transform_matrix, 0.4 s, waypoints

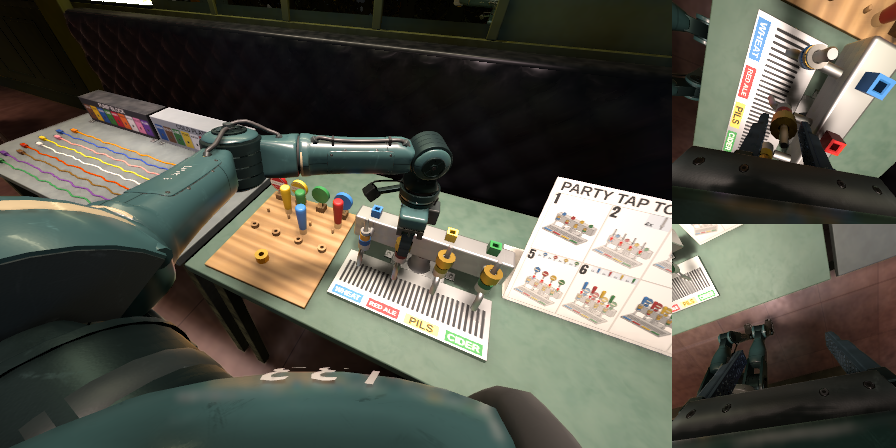R 309 -368 384, 0 0 -100, 0 -100 0, 110. L 499 117 150, 0 0 -100, 96 27 0, 42. Base. Head 32 45. Camera 99 43 586, 60 37 -71, 52 -85 0
right matrix: 1.000 0.001 0.001 0.309 0.001 -1.000 0.000 -0.368 0.001 0.000 -1.000 0.384; gripper: 0.110
left matrix: -0.267 0.964 0.000 0.499 0.964 0.267 0.003 0.117 0.003 0.001 -1.000 0.150; gripper: 0.042
base: 0.000 0.000 0.000
head: 0.551 0.786

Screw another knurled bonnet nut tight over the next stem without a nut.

right matrix: 1.000 0.001 0.000 0.309 0.001 -1.000 0.000 -0.368 0.000 0.000 -1.000 0.384
left gripper: 0.023
head: 0.550 0.786
